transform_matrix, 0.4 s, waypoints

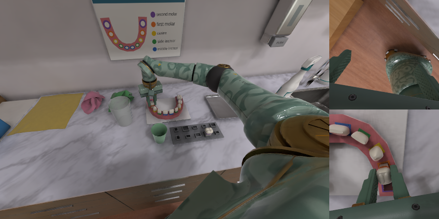R 590 -298 61, 0 0 -100, 28 96 0, 22. L 406 336 56, 0 0 -100, 0 -100 0, 110. Base. Head -38 45. Camera 158 -50 507, 56 -43 -71, -61 -79 0
right matrix: -0.961 0.275 0.001 0.590 0.275 0.961 -0.004 -0.298 -0.002 -0.003 -1.000 0.061; gripper: 0.022
left matrix: 1.000 0.001 0.000 0.406 0.001 -1.000 -0.001 0.336 0.000 0.001 -1.000 0.056; gripper: 0.110
base: 0.000 0.000 0.000
head: -0.662 0.787

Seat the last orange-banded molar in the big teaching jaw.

right matrix: -0.961 0.275 0.003 0.590 0.275 0.961 -0.005 -0.298 -0.005 -0.004 -1.000 0.055; gripper: 0.015
head: -0.660 0.788
